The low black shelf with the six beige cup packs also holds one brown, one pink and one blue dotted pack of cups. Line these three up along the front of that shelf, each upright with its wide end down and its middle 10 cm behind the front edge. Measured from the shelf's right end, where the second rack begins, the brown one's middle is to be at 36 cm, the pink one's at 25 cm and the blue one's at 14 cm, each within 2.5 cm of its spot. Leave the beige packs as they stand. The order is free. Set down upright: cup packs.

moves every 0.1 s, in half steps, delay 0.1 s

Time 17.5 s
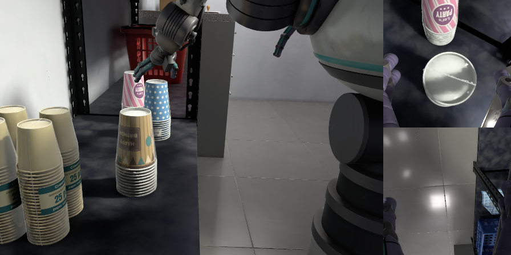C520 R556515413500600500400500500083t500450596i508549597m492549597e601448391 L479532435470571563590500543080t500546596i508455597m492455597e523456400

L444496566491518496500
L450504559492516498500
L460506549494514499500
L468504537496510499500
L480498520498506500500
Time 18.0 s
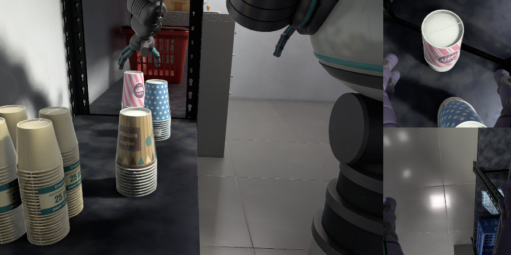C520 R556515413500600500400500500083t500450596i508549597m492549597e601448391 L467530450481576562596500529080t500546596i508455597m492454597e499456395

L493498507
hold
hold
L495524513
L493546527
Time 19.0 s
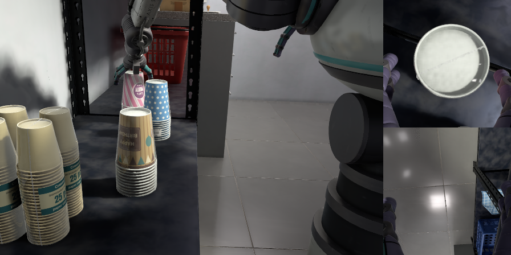C520 R556515413500600500400500500083t500450596i508549597m492549597e601448391 L462543461483577562596500527080t500546596i508455597m492454597e493473401

L499504504
hold
hold
Lt500498500i500501500m500501500
Lt500494500i500505500m500505500
Lt500491500i500508500m500508500
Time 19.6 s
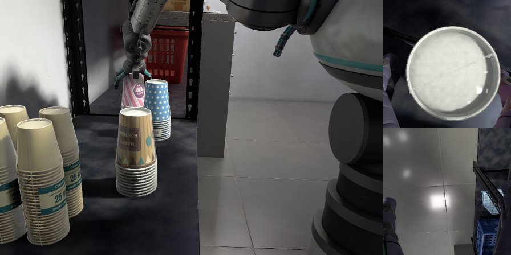C520 R556515413500600500400500500083t500450596i508549597m492549597e601448391 L462545462483577562596500527078t500545596i508455597m492455597e493476402

Lt500490500i500510500m500510500
Lt500491500i500511500m500510500
Li500511500m500511500
Lt500495500i500509500m500509500
Lt500506500i500499500m500499500
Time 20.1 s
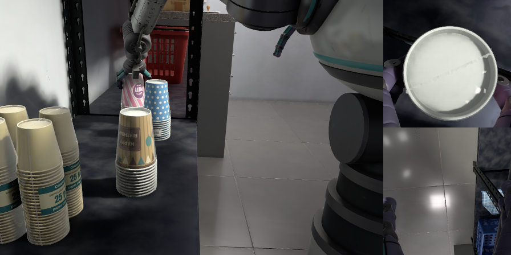C520 R556515413500600500400500500083t500450596i508549597m492549597e601448391 L462545462483577562596500527054t500534596i508469597m492468597e493476402

Lt500499501i500501500m500501500
Lt500493501i500504500m500504500
Lt500486500i500511499m500511499
L500492498t500488499i500511499m500511499
L500484498t500488499i500512499m500512499
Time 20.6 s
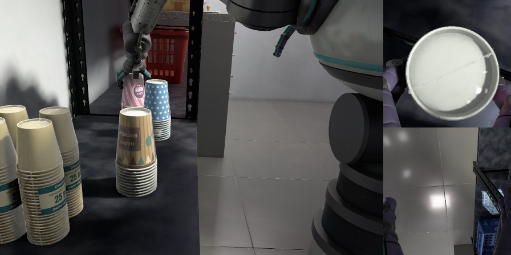C520 R556515413500600500400500500083t500450596i508549597m492549597e601448391 L462545462483577562596500527053t500534597i508471597m492469597e493476402

L500474500
L500470500
L500480500i500510499
L500492500
hold
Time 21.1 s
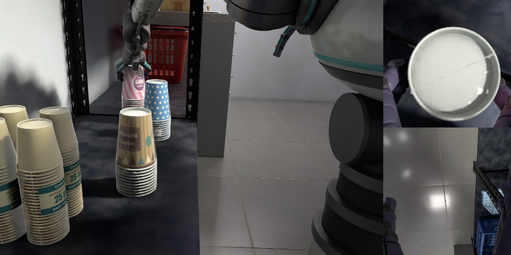C520 R556515413500600500400500500083t500450596i508549597m492549597e601448391 L461540462483577562596500527052t500534596i508472597m492470597e495472402

hold
L493498474500502500500
L484498448500504500500e453470460
L480500425500508500500e440466443
L483500411500512500500e447466440
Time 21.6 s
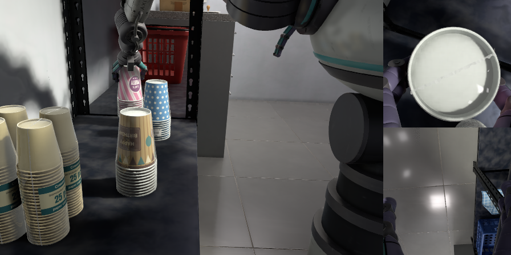C520 R556515413500600500400500500083t500450596i508549597m492549597e601448391 L459540455484577562597500525052t500534596i508472597m492470597e490468397

L489500402500514500500e469464451
L496500399500516502500e483466460
L510498400500516502500
L525498405500514500500
L545498415500514500500
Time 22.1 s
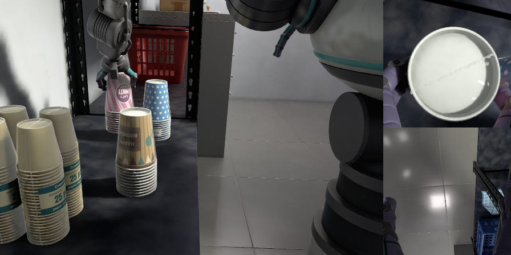C520 R556515413500600500400500500083t500450596i508549597m492549597e600447391 L459540429492577564599500512052t500534596i508472597m492470597e482459385

L562498425500514500500
L568498436500512500500
L568502446500510500500
L557514458500508500500
L541524469498508500500
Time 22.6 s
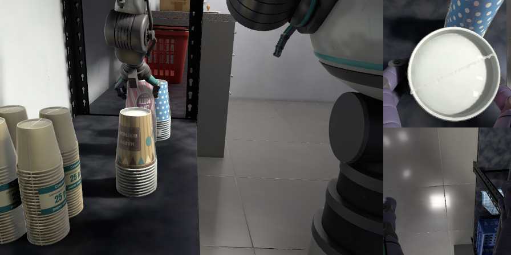C520 R556515413500600500400500500083t500450596i508549597m492549597e600447391 L475540411499576565600500502052t500534596i508472597m492470597e486453383

L522528484
L509524494
L503514496
hold
L500500500
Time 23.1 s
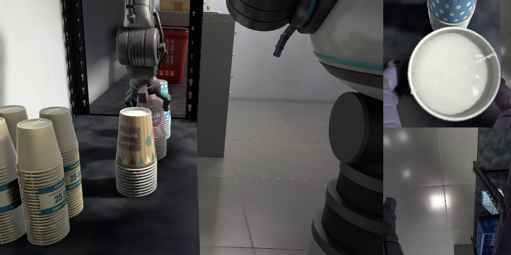C520 R556515413500600500400500500083t500450596i508549597m492549597e600447391 L479545408501577564600500499052t500534596i508472597m492470597e485457386

hold
Lt500490500i500507499m500508500
L500500500500498500500t500497500i500502500m500503500
Lt500501500i500499500m500499500
L500500500500498500500
Li500499500m500499500
Lt500501500i500499500m500499500
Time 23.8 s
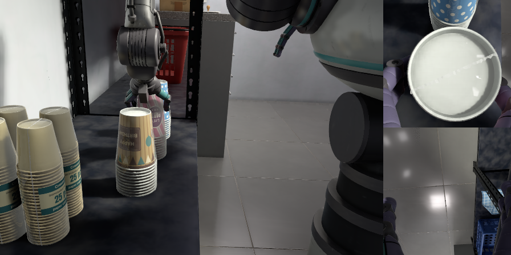C520 R556515413500600500400500500083t500450596i508549597m492549597e600447391 L479545408500577564600500501055t500537596i508471597m492469597e485457386

Lt500503500i500497500m500497500
Lt500506500i500492500m500494500
L500496500t500507500i500489500m500491500
L500474498t500508500i500487500m500489500
L501446496t500505500
L497420493502498500500t500502500
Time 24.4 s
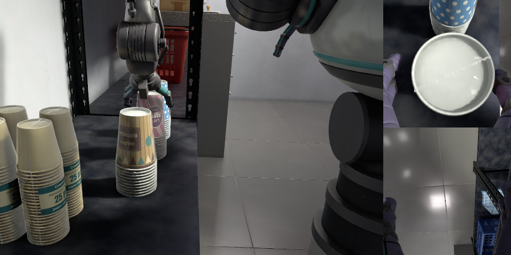C520 R556515413500600500400500500083t500450596i508549597m492549597e600447391 L479542408500577564600500501077t500546596i508457597m492458597e486455385

L490412490502492500500
L478440487500480502500e548454475
L468476486500468502500e530486504
L464496487500462502500
L462500488502462502500
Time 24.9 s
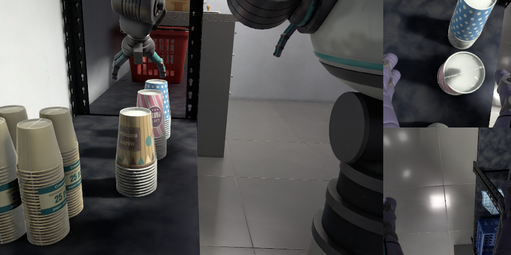C520 R556515413500600500400500500083t500450596i508549597m492549597e600447391 L474527405488576563598501518080t500546596i508454597m492455597e497442378

L464500489502462502500
L464500487502462502500
L464500487500462502500
L464500489500462500500
L465500489502462500500
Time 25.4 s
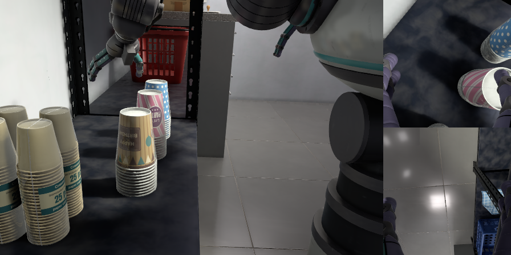C520 R556515413500600500400500500083t500450596i508549597m492549597e600447391 L463528401465576555586502551080t500547596i508454597m492455597e498443381

L468502488502462502500e518514530
L474502487500462502500e526516536
L478500487500462502500e530516534
L484500487502462502500e535520540
L491500486502462502500e542524543
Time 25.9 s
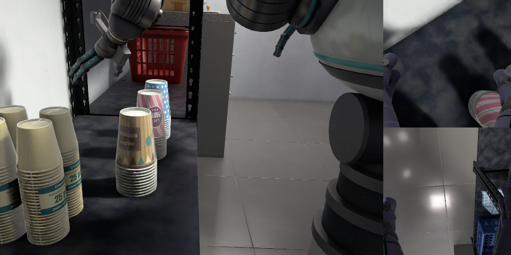C520 R556515413500600500400500500083t500450596i508549597m492549597e601447391 L456528398447575540563503578080t500547596i508454597m492455597e503446388

L499500485500462502500e549528542
L503500484500462502500e553530539
L509502484500462502500e557530534
L515502485502462500500e558528526
L524502484502462500500e561526520
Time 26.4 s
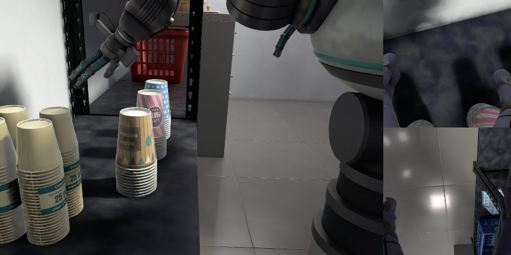C520 R556515413500600500400500500083t500450596i508549597m492549597e600447391 L456528393435573519531503595080t500547596i508454597m492455597e516454399

L527500485500462502500e563522512
L531502486500462502500e560518506
L536502485502462502500e555514501
L538502483502462502500e548506495
L536502483500462500500e538500491
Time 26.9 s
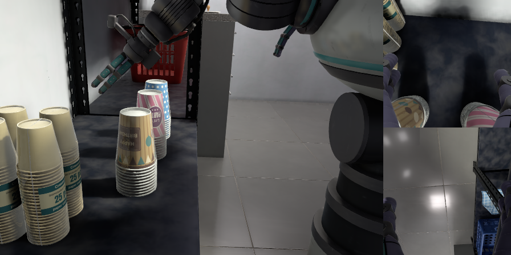C520 R556515413500600500400500500083t500450596i508549597m492549597e600447391 L464529389431572496496502600080t500547596i508454597m492455597e532460401

L536502485500462500500
L536500485502460502500
L536502485502460502500
L536502485500462500500e496480487
L536502485500462500500e486474487
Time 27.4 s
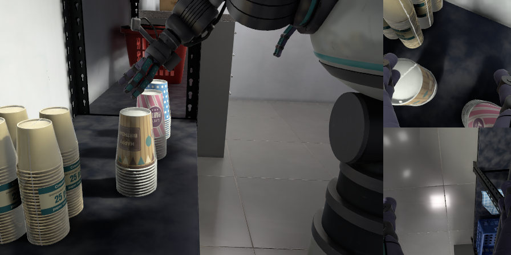C520 R556515413500600500400500500083t500450596i508549597m492549597e600447391 L474529384436571472461502592080t500547596i508454597m492455597e539458399

L534502482502462502500e482476488
L534502484502464502500e482480490
L531500486500468502500e481482492
L527500489500474500500e483486495
L520502492500480500500e487490495
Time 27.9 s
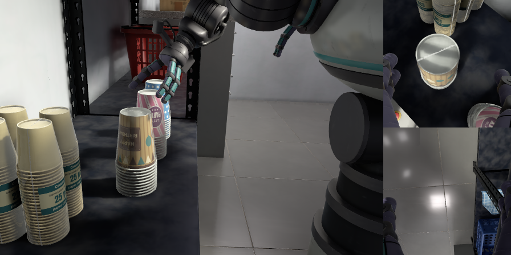C520 R556515413500600500400500500083t500450596i508549597m492549597e600447391 L483530380447571453434500575080t500547596i508454597m492455597e535452396

L511502494
hold
hold
hold
L490522490e486518520
L479546482e474540538
